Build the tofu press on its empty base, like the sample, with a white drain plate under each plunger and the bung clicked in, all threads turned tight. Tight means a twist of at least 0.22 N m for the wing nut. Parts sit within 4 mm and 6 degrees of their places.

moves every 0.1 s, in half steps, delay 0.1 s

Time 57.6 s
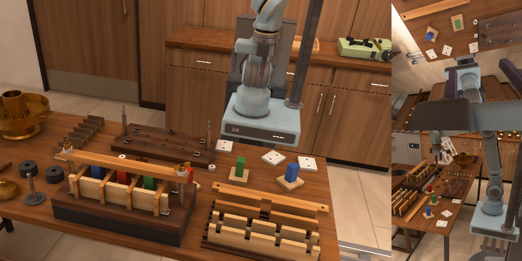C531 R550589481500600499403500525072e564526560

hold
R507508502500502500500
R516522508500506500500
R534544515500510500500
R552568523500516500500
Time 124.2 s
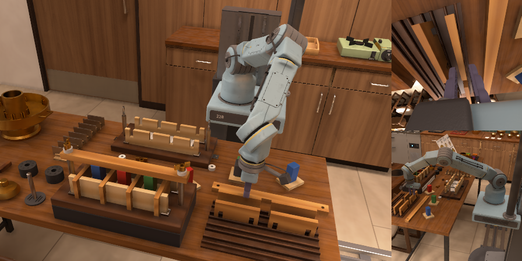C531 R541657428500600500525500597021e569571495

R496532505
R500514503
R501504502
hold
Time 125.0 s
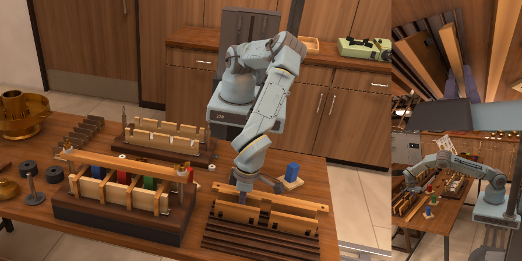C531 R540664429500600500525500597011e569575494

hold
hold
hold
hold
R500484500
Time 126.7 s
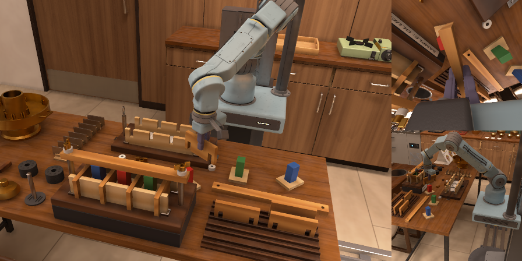C531 R508638460500600499574501567010e561549508

R412498583500542500500
R412498583500542500500
R414500585500542500500
R411502584500544500500
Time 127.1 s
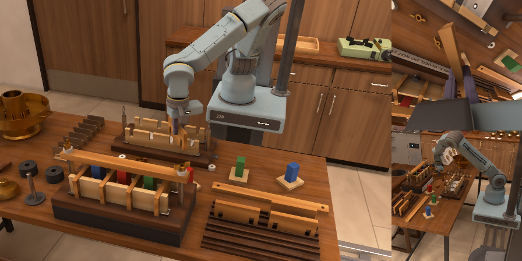C531 R489637478500600499592500539010e553546510

R411504584501544502500
R412506583500542500500
R412508586500542500500
R411508584500542500500
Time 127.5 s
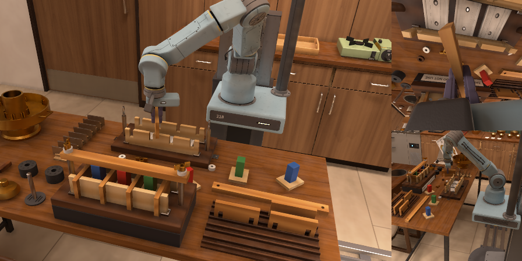C531 R470639497500600499600500508010e540546510

R417508580500542500500
R432510566500534500500
R448512551501524502500
R470516530501514502500
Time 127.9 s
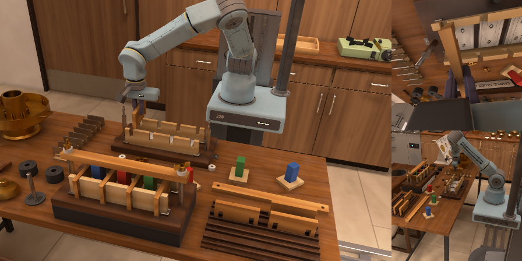C531 R453641512500600499598500480010e526550511

R488518511500506500500
R498512501
hold
R500500500500500500500
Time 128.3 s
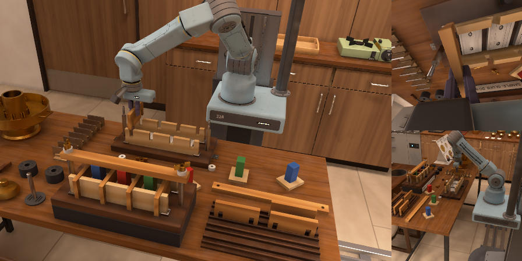C531 R450644515499600499597500475010e521552510

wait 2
R500502500
R500506500
R501510502
R501514502
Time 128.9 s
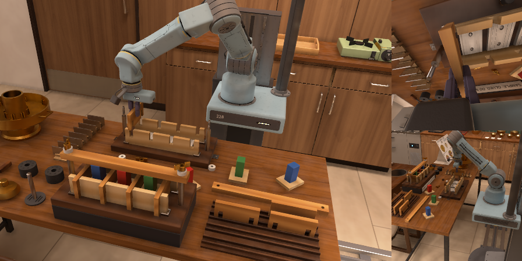C531 R450644515499600499597500475010e521553510

R500518500
R500524500
R500532500
R500536500500502500500
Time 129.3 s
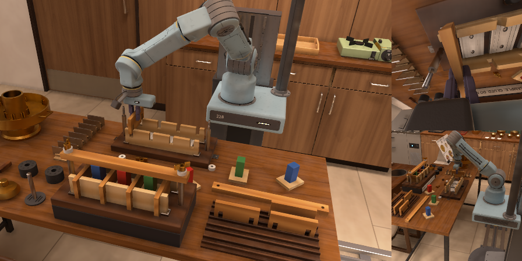C531 R451649515500600499597500475010e520555509

R500538500
R500540500
R500532500
R500524500e496518491
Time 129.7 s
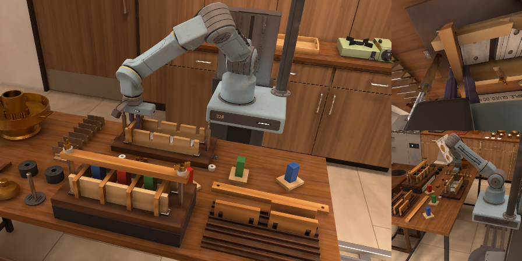C531 R450657515500600500597500475010e517560507

R500514500e497514492
R500510500
hold
hold
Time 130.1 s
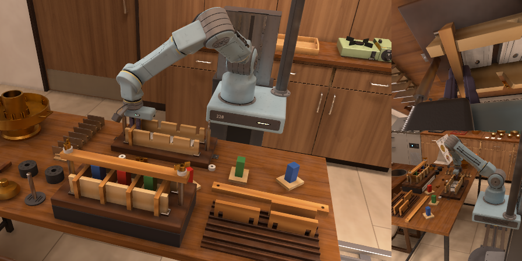C531 R450661515500600500597500475010e516563505

hold
R500500500500500500510
R500500500500500500507
hold
hold
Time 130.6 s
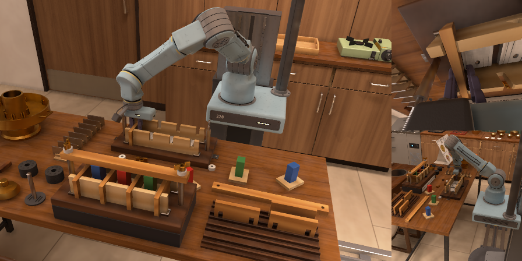C531 R450661515500600500597500475018e516563505

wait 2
R500482500
R498462501
R499440498500498500500
R504428492500496500500
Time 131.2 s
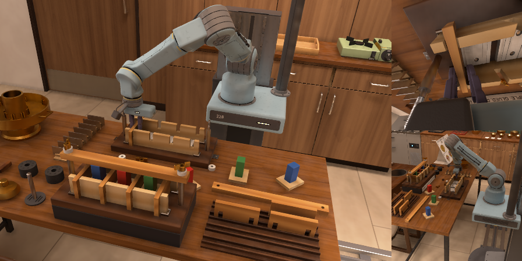C531 R450657515499600499597500475018e517560506

R527442472500488500500
R547466450500478500500
R569482426502468499500
R582488413502462499500
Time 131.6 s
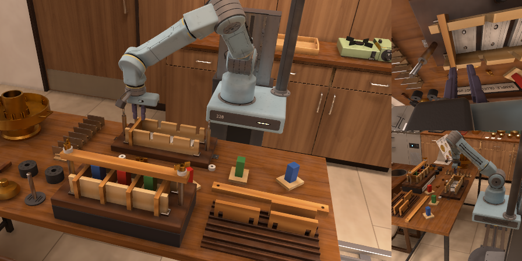C531 R456645509500600499599500484018e526552509

R589492406500458500500
R591494404500456500500
R589496406500456500500
R589498406500458500503
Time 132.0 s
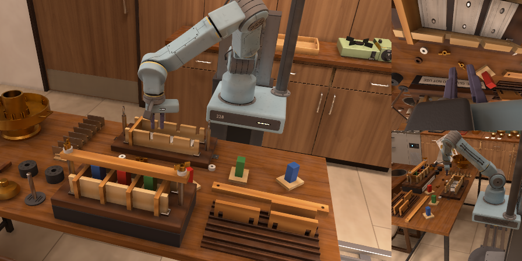C531 R474643490500600500599500515018e541549507

R591500404500458500500
R589500406500458500500
R588500407500458500500
R591502404499456498500
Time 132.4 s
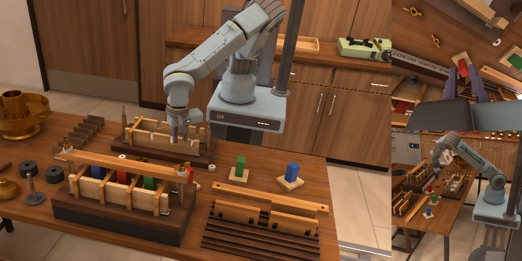C531 R493642469500600500589500545021e553550506

R591506404499456498500
R586510408500458500500e536536478
R588516407500458500500
R589522408500458500500
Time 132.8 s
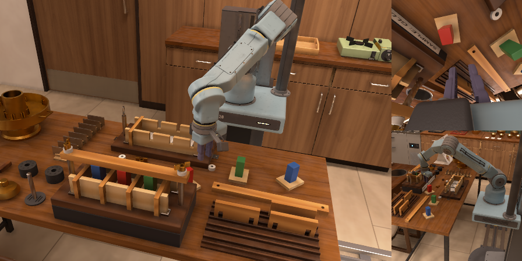C531 R513643448500600500570500572021e562556502

R586528411499458498500
R586532411499458498500
R579532418500460500500
R567528430498466501500
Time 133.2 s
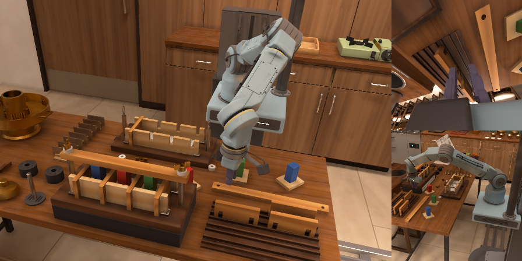C531 R532649429500600500544500590021e566568496

R547520450497476500500
R527512470499486498500
R510504487499494498500
R502502496
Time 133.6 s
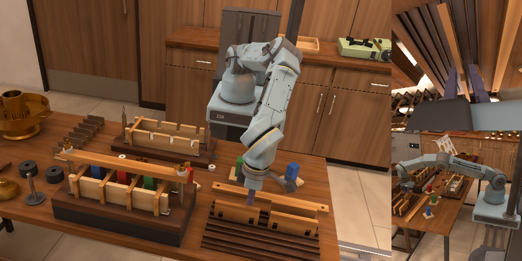C531 R543653417500600500526500597021e566579491

hold
hold
hold
R483508500
R467518502
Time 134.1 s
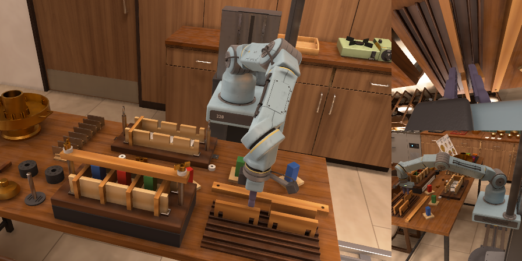C531 R543653416500600499525501597021e566579491

R468536504
R481548504
R491546504
R496532505
